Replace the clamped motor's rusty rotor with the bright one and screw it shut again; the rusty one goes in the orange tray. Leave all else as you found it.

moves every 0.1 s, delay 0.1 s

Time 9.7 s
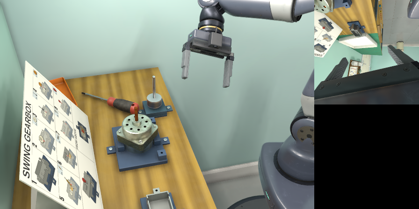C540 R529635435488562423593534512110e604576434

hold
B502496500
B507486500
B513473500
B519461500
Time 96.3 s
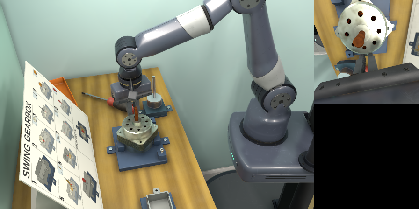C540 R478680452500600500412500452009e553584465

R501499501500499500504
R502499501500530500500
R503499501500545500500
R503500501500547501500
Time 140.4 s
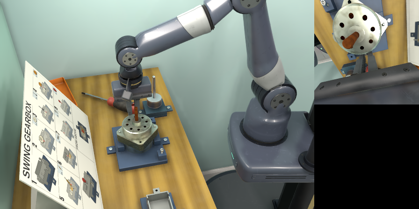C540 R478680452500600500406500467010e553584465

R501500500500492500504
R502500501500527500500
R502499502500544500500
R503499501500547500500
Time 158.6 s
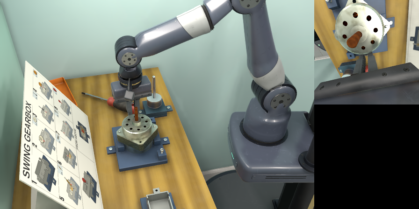C540 R478680452500600500409500459010e553584465

R500498500500473500500
R500497500
hold
hold
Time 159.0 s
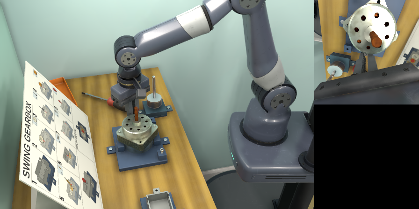C540 R478680452500600501427500432009e553584465

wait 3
R501489501
R501479501
R501478501
R501483501500503500500
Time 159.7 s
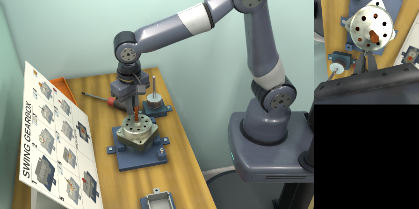C540 R478675452500600501427500432009e555583465

R503488502500508500500
R506493503500512500500
R507497504500515500500
R508499504500517500500
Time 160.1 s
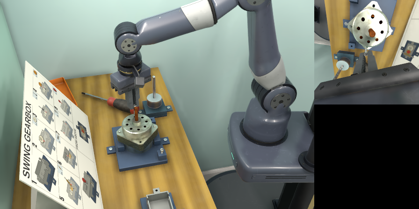C540 R479670453500600501420500440009e557582465

R508500505500518500500
R508500505500518500500
R508501505500518500500
R507500504500518500500
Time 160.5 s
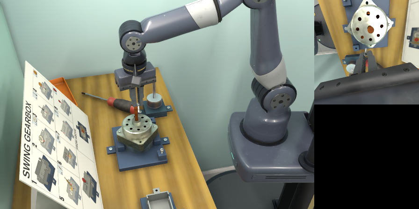C540 R482670454500600500407500463009e560581466

R508500504500519500500
R508500505500518500500
R508500505500518501500
R508500504500518500500
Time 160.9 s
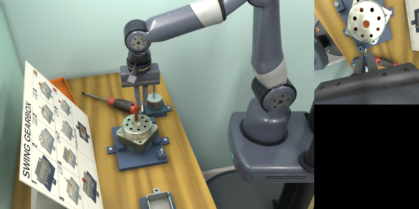C540 R485670456500600500401500490009e563580467

R508500504500518500500
R507500505500518500500
R508500505500518500500
R508501505500518500500
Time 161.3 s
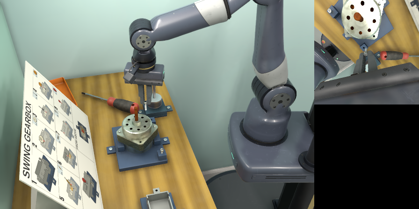C540 R488670458500600500402500517009e566579468

R508503504500518500500
R507505504500517500500
R506507504500514500500
R505510503500511500500
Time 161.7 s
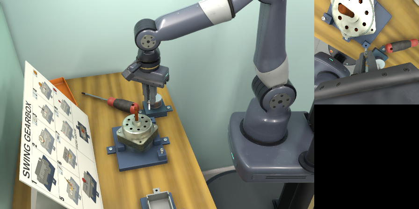C540 R491672460500600500410500543009e568579468

R502514501
R501516501500502500500
R501511501
R501504501
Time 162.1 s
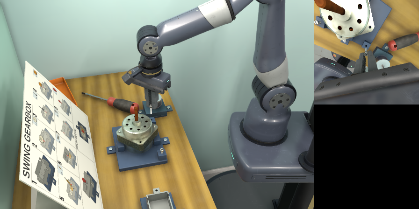C540 R492677460500600500415500553009e567579468

hold
hold
R500501500
R500503500
R500505500
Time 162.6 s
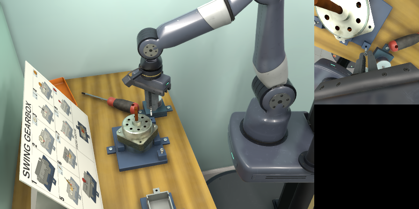C540 R493679461500600500415500553009e566579468

R500505501
R500505501
R500505500
R501505500
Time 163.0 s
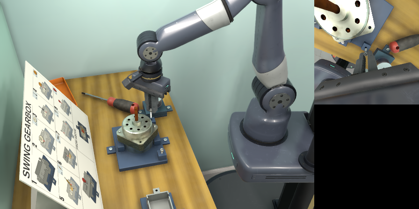C540 R492681461500600500415500553009e565580468

R501506500
R501506501
R500506501
R500505501
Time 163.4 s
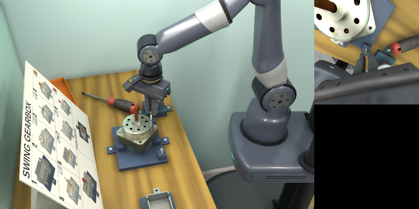C540 R492684460500600500415500553009e564580468

R501505500
R501505500
R500505500
R500504501
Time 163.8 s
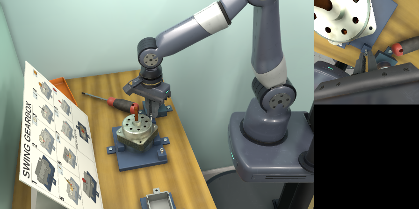C540 R493686460500600500415500553009e562580468

R500503501
R501502500
R501502500
R501503500
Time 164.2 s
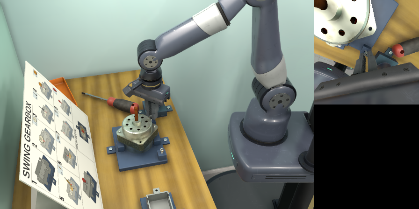C540 R492688461500600500415500553009e561581468

R500503501
R500500501
hold
hold
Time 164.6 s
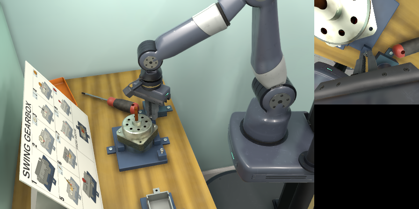C540 R492688461500600500415500553009e561581468

hold
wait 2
R501500500500500500510
R501500500500500500507
hold
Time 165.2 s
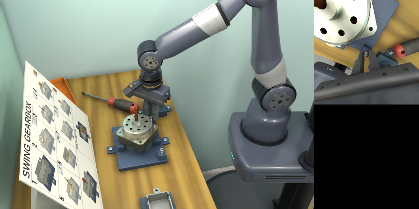C540 R492688460500600500415500553019e561581468

hold
R500497501500500500540
R500488501500500500540
R500480500500500501540
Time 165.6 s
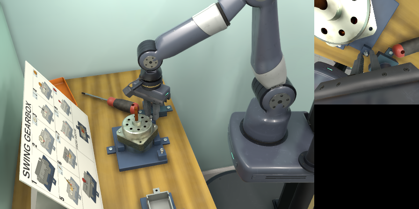C540 R492688461500600500415500553023e561581468

R500475497499503502540
R501475494499506502540
R500480491498510503540
R499485488496513505540
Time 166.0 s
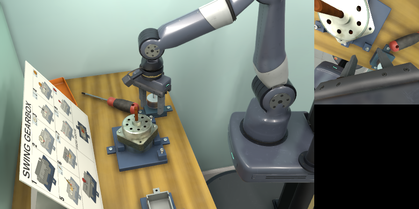C540 R492677459497600499418499558059e567579468

R499490486496515506540
R499492485496515506537
R499493485495516506500
R499494486495516506500
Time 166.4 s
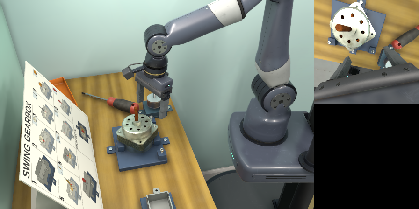C540 R492673452488599494434496575095e573578468

R498494486496516506500
R498494486496516506500
R499494486496516506500
R498494486496515506500
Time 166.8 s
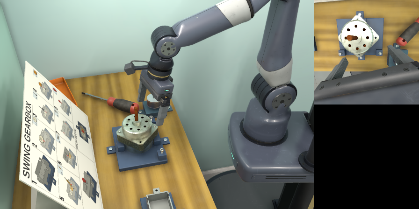C540 R491671446478597492454497589110e578577468

R496496486496514506500
R493499487496513506500
R488505489497510504500
R485510493498506502500
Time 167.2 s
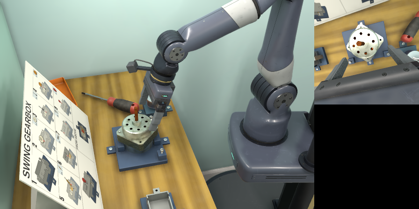C540 R489670440468594492474499596110e580577468

R483514495
R485515497
R490514498
R495512499
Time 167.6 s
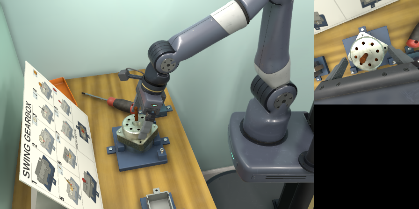C540 R482676438467594492477500597110e572578465

R499506500
hold
hold
R500499501500500500460
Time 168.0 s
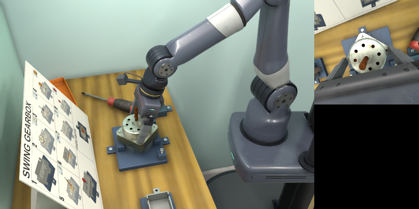C540 R481678437467594492477500597110e569579464

R500500501500500500460
R500500501500500500460
R501500501500500500460
R501499501500500500460
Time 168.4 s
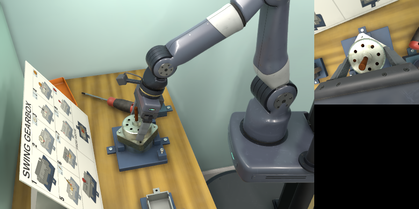C540 R481678437467594492477500597090e569579464

R500499500500500500490
R500499500500500500490
R501500501500500500490
hold
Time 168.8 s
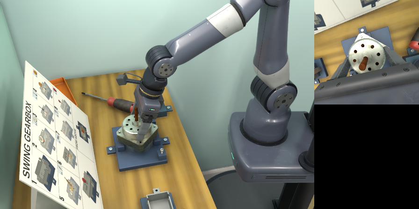C540 R481678437467594492477500597089e569579464

R500499501
hold
hold
hold
R501493500
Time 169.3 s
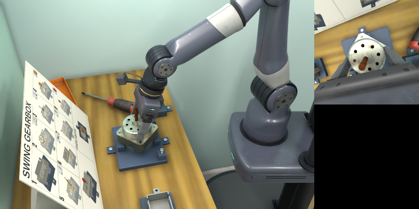C540 R481678437467594492477500597089e569579464

R501486500
R501476501
R500469501
R500457500
